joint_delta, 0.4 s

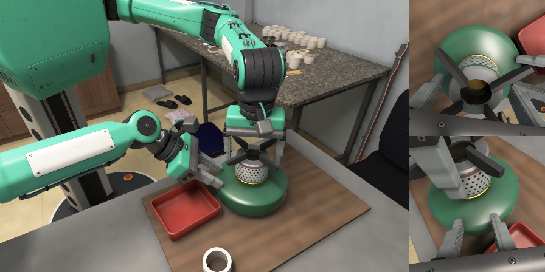R joints 71 34 -92 107 -148 50 -122, 644 -27 73, 62 41 -67, 54 -84 -2, 41. L joints 81 10 -80 63 77 -93 -16, 710 20 123, 1 1 -100, -93 -38 -1, 96. Torso joints 614. Base. Camera 874 -399 518, -46 66 -60, 84 54 -4

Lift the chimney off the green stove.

R497491493487498506498499 L497499498496498503494464 T499 B500500500
